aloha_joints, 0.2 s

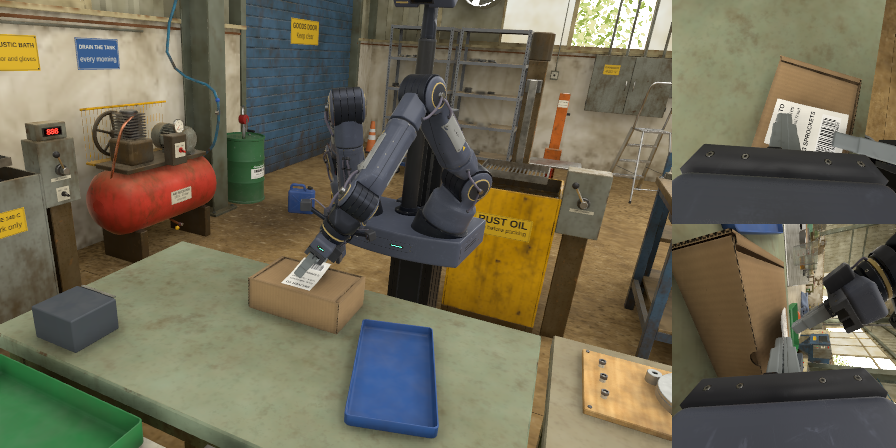R joints -39 67 -10 130 28 -84 -94, 471 -22 103, 96 12 -26, 25 3 97, 0. L joints -32 54 -30 89 -124 -41 79, 557 -12 112, 18 -53 -83, -95 -32 0, 0. Torso joints 579. Base. Camera 1407 586 612, -81 -48 -34, -53 85 6
[-0.555, 0.942, -0.530, 1.549, -2.164, -0.715, 1.376, 0.00, -0.677, 1.177, -0.178, 2.273, 0.495, -1.464, -1.632, 0.00, 0.579, 0.000, 0.000, 0.000]

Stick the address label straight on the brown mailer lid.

[-0.538, 0.967, -0.511, 1.549, -2.140, -0.691, 1.347, 0.00, -0.677, 1.176, -0.178, 2.273, 0.495, -1.463, -1.633, 0.00, 0.579, 0.000, 0.000, 0.000]
